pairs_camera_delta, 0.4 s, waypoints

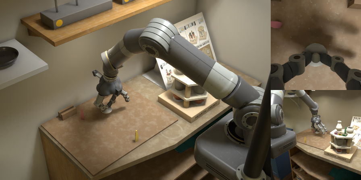R -133 70 1698, -14 70 70, 71 -42 56, 13, tips 0 -19 176, 30 104 172, 0 17 177, -30 104 172. Base. Camera 1163, 1 -80 -60

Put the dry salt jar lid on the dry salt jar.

position x=+14 y=-30 z=-27 rotation rx=-0.3 ry=-0.1 rz=-0.1 grip=-13 thumb thumb_x=+0 thumb_y=+4 thumb_z=-1 index index_x=+0 index_y=+1 index_z=-1 middle middle_x=+0 middle_y=-6 middle_z=-2 ring ring_x=+0 ring_y=+1 ring_z=+0 | base forward=+1 left=+0 turn_left=+0.0
